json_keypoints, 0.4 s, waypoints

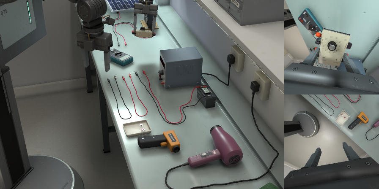R 561 -129 311, 0 0 -100, 100 1 0, 70. L 465 481 162, 5 -37 -93, 90 41 -11, 75. Camera 1246 -1245 1051, -35 76 -55, 91 41 -2
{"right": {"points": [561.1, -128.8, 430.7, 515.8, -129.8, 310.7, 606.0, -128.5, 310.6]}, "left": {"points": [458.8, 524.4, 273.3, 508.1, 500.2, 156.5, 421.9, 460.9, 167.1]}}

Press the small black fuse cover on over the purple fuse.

{"right": {"points": [560.7, -129.2, 430.8, 515.5, -130.2, 310.8, 605.7, -128.9, 310.7]}, "left": {"points": [459.2, 582.7, 242.7, 491.6, 602.0, 121.0, 436.0, 537.2, 126.0]}}
